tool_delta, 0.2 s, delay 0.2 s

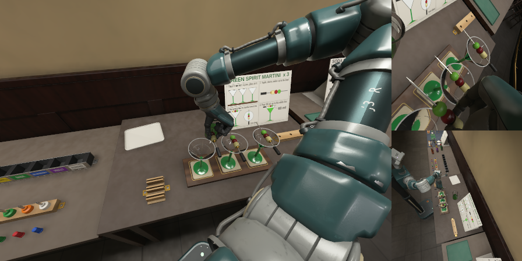R 63 366 327, -18 96 -20, 94 22 26, 6, tips 16 33 124, 16 62 125, 7 45 63, -10 43 55, -22 42 50. Base. Head -38 46. Camera 1419, 0 72 70, 100 0 0

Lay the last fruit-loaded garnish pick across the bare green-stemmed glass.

R499464524501489506494t501511497i501491497m500500500r500499500l501499501 B500500500 E501500
